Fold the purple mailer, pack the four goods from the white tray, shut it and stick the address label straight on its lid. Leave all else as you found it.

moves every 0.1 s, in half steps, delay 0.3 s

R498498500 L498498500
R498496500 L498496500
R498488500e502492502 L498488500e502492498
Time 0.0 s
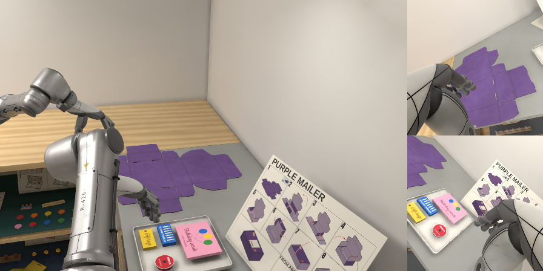C526 R460643433500600500582500557103t509490633i525612635m507613635r489613631e453628340 L417645538500600500418500443104t509510633i525388635m507387635r489387631e324631562

R496478500e502482502 L498478500e502482500
R496468498e502472502 L496468500e500472498
R496462498e502466502 L496462498e502466500
R498454500e502458504 L498454500e504458498
R498444500e501452506 L498442500e506450499
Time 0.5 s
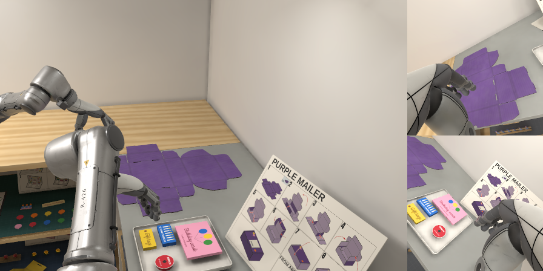C526 R460641433500600500582500557103t509490633i525612635m507613635r489613631e453626340 L417642538500600500418500443104t509510633i525388635m507387635r489387631e324629562

R498444500e501454506 L498444500e506452499
R498452500e502460504 L496452500e504460498
R498462500e502466504 L496462500e502466500
R498460500e502464502 L498462500e502464500
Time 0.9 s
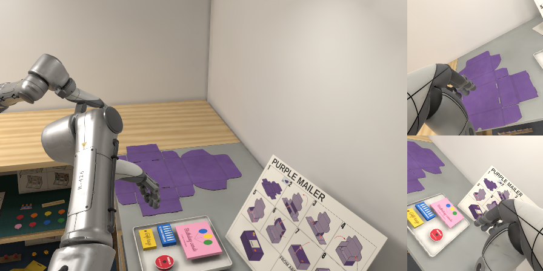C526 R460632433500600500582500557103t509490633i525612635m507613635r489613631e453617340 L417633538500600500418500443104t509510633i525388635m507387635r489387631e324620562

R498456500e502460502 L498456500e502458500
R496452500e502456502 L498454498e502456500
R496454500e502456502 L496454498e502456500
R496452500e502456502 L496452500e502456498
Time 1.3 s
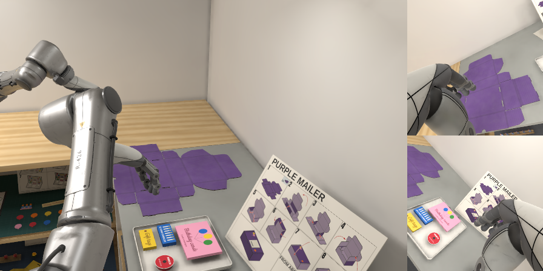C526 R460624433500600500582500557103t509490633i525612635m507613635r489613631e453608341 L417625538500600500418500443104t509510633i525388635m507387635r489387631e324612562

R498456498e502460502 L498454500e502460498
R498454498e502460504 L498454500e504460498
R498456500e502460504 L498456500e502460500
R498458500e502460504 L496458500e502462500
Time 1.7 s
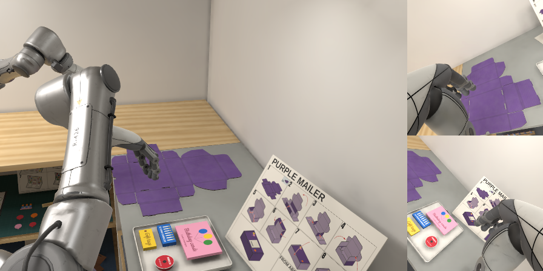C526 R460613433500600500582500557103t509490633i525612635m507613635r489613631e453598341 L416615538500600500418500443104t509510633i525388635m507387635r489387631e324602562

R496454500e502458504 L496454500e502458500
R496452500e502456504 L498452500e502456498
R496460500e502462504 L498460500e502462498
R498462500e502466504 L496464500e504466498
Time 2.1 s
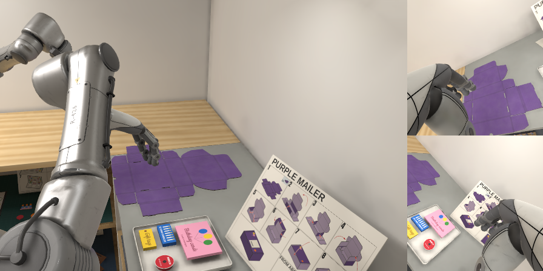C526 R460605433500600500582500557103t509490633i525612635m507613635r489613631e453590341 L417606538500600500418500443104t509510633i525388635m507387635r489387631e324593562

R498460500e502464504 L498460498e504466498
R498462500e502468504 L498462500e504466498
R496468498e502472502 L496468500e502472500
R496462500e502466504 L496462500e502466500
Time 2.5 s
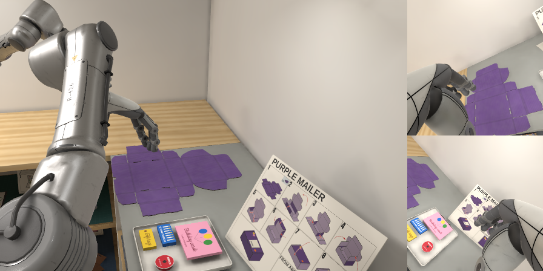C526 R460596433500600500582500557103t509490633i525612635m507613635r489613631e453581341 L417597538500600500418500443104t509510633i525388635m507387635r489387631e324585562

R498460500e502464504 L496460498e504464498
R498462500e502468504 L496462500e504466500
R498464500e502468502 L498466500e502468500
R496468500e502468502 L498470500e502468500
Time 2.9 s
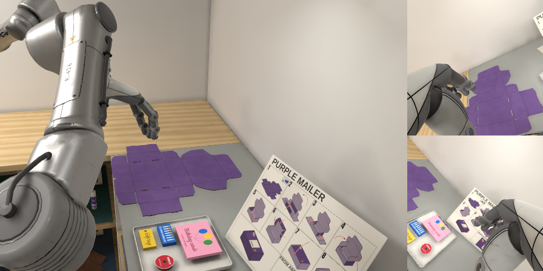C526 R460589433500600500582500557103t509490633i525612635m507613635r489613631e453574341 L417590538500600500418500443104t509510633i525388635m507387635r489387631e324577562

R496478498e500476500 L498478500e502476500
R496488500e502488502 L498486500e502488500
R498494500
hold
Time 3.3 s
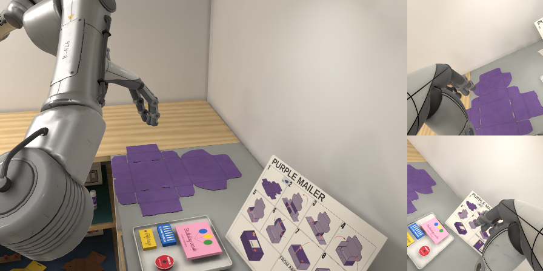C526 R460582433500600500582500557103t509490633i525612635m507613635r489613631e453566340 L417583538500600500418500443104t509510633i525388635m507387635r489387631e324570562

hold
L496496498
hold
B502502500
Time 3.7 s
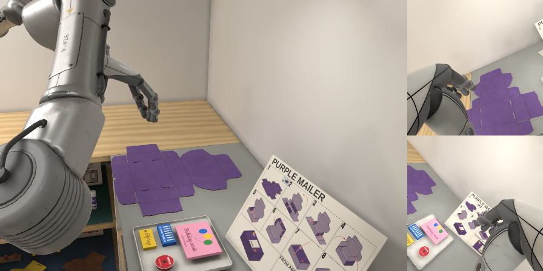C526 R460580433500600500582500557103t509490633i525612635m507613635r489613631e453564340 L417581538500600500418500443104t509510633i525388635m507387635r489387631e324568562

B507506499
B513513498
B520520498
B527527498
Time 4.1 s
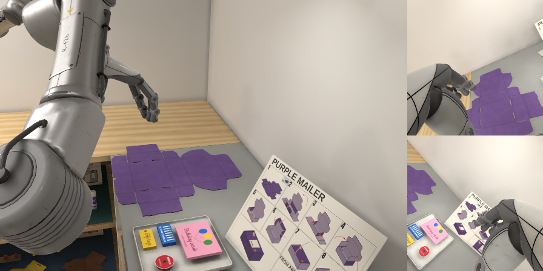C526 R460580433500600500582500557103t509490633i525612635m507613635r489613631e453564341 L417581538500600500418500443104t509510633i525388635m507387635r489387631e324568562

B533532497
B538537496
B543541495
B546545495
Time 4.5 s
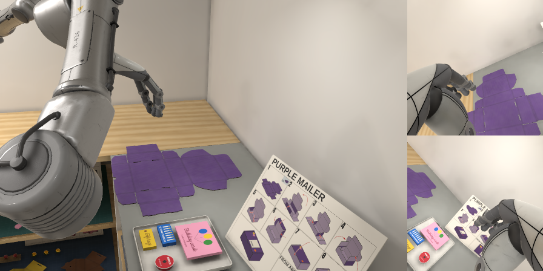C526 R463580443500600500583500556103t509490633i525612635m507613635r489613631e455564351 L419581547500600500417500444104t509510633i525388635m507387635r489387631e327568573

B549548495
B551550495
B552551494
R496498502 B552550494
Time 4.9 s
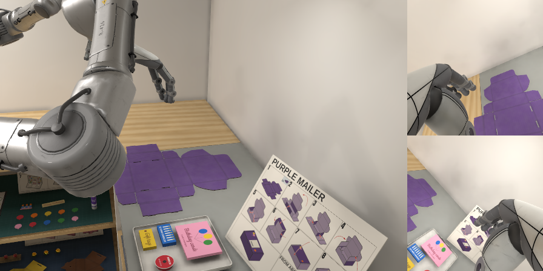C526 R468580465500600500583500555103t509490633i525612635m507613635r489613631e459564372 L426581570500600500417500445104t509510633i525388635m507387635r489387631e334568596

B551549494
B549547495
B546545495
B542541496
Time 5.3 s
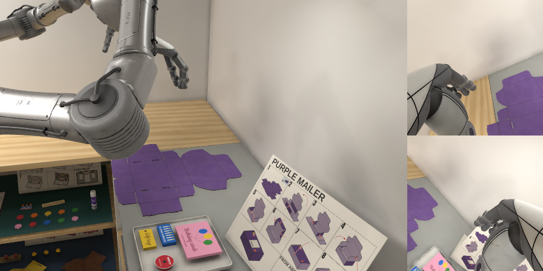C526 R474580492500600500584500554103t509490633i525612635m507613635r489613631e464564399 L434581598500600500416500446104t509510633i525388635m507387635r489387631e342568625

B537537496
B532532497
B526526497
B520519498
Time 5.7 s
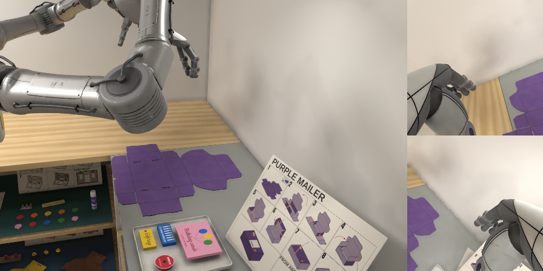C526 R481580516500600500585500553103t509490633i525612635m507613635r489613631e469564423 L443582623500600500415500447104t509510633i525388635m507387635r489387631e351568651

B513513498
B507506499
hold
hold
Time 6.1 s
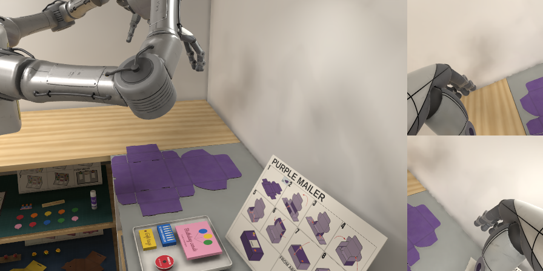C526 R485580531500600500585500552103t509490633i525612635m507613635r489613631e472564437 L447582638500600500415500448104t509510633i525388635m507387635r489387631e356568667

hold
hold
hold
hold
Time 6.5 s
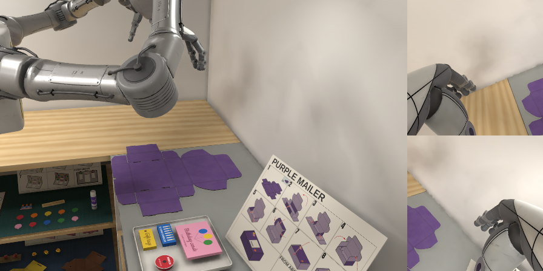C526 R485580532500600500585500552103t509490633i525612635m507613635r489613631e473564439 L448581639500600500414500448104t509510633i525388635m507387635r489387631e357568669

hold
hold
R496498498
R494502501500500502500
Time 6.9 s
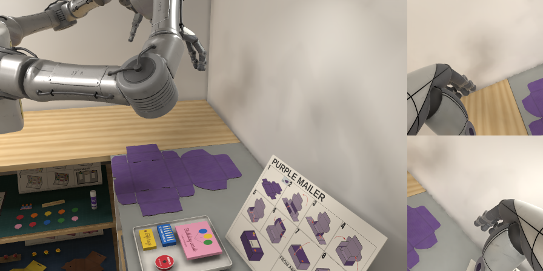C526 R486580532500600500585500552103t509490633i525612635m507613635r489613631e473564440 L448581639500600500415500448104t509510633i525388635m507387635r489387631e357568669

R487514507503500506500
R472532513506498517500e500512500
R453550519509498527500e498516496
R435564524511500540500e499522494
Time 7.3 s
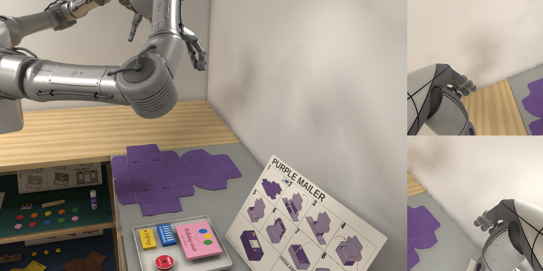C526 R485580532499600500585501552103t509490633i525612635m507613635r489613631e473564440 L448581639500600500415500448104t509510633i525388635m507387635r489387631e357568669

R414578528514504554500e497528490
R394584528516510568500e495534487
R376582525514520582500e494538485
R364572524513530596500e490540481
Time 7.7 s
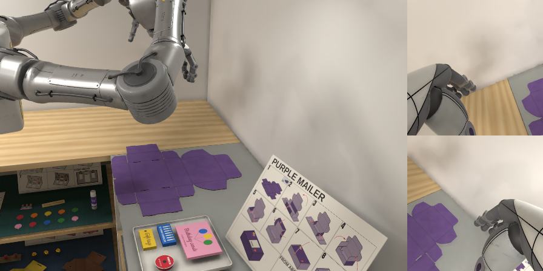C526 R476590536481598505584513553103t509490633i525612635m507613635r489613631e473568438 L448581639500600500414500448104t509510633i525388635m507387635r489387631e357568669

R362558522507544612500e487548476
R372536525499558625500e483554472
R395516534490574636500e481556474
R436496551483586641500e481556476
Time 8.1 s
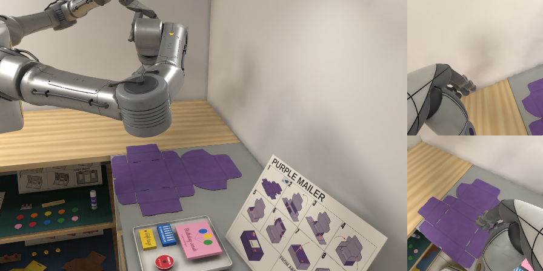C526 R450606542434572520572553546103t509490633i525612635m507613635r489613631e471574435 L448581639500600500415500448104t509510633i525388635m507387635r489387631e357568669

R484480567479594639500e482564486
R531472576480596635500e483566492
R564478572478594632500e482572498
R585498561476592634500
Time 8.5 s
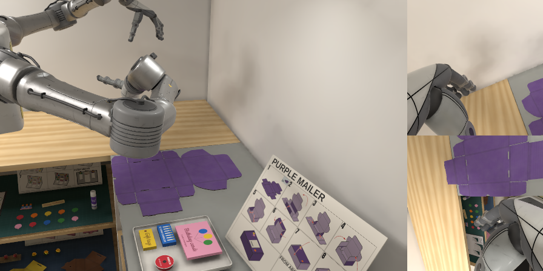C526 R428607552419500559513597519103t509490633i525612635m506613635r489613631e468584430 L448581639500600500414500448104t509510633i525388635m507387635r489387631e357568669

R596524540475590638500
R596556520475586640500
R587586498473584640500
R567610480474580636500e470566498
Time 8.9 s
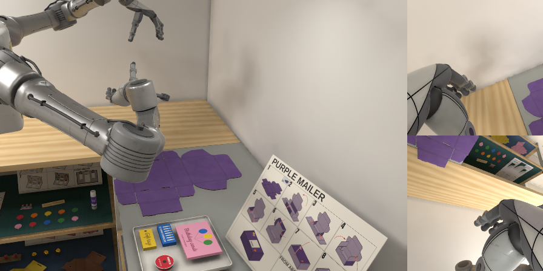C526 R440602566483467593444581518103t509490633i525612635m506613635r489613631e464597429 L448581639500600500415500448104t509510633i525388635m507387635r489387631e357568669

R544626465474578630500e470560498
R522634454475578622500e468560500
R500632446475574612500e468554500
R479626441476570602500e468548500
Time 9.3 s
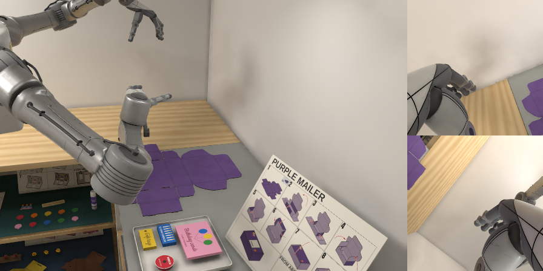C526 R464620568560517578420503560103t509490633i525612635m506613635r489613631e459611428 L448581639500600500414500448104t509510633i525388635m507387635r489387631e357568669

R465616439475566590500e472542501
R457600440475560578500e474538501
R452584444476554566500e476532501
R452566450479546554500e480526502
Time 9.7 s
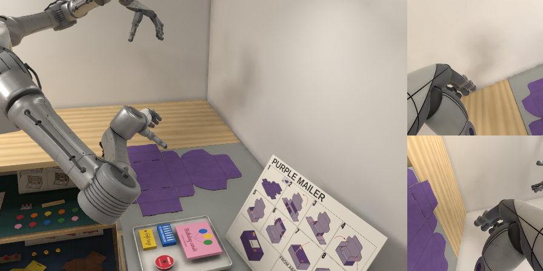C526 R465650556551577538475471592103t509490633i525612635m506613635r489613631e452622427 L448581639500600500415500448104t509510633i525388635m507387635r489387631e357568669

R457552459481536542500
R466538468484528530500
R475522477487520521500
R486512486493510511500
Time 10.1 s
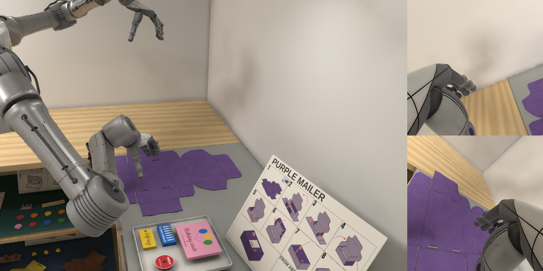C526 R455670544516598510524486596103t509490633i525612635m506613635r489613631e446629426 L448581639500600500415500448104t509510633i525388635m507387635r489387631e357568669

hold
hold
R498498500
hold
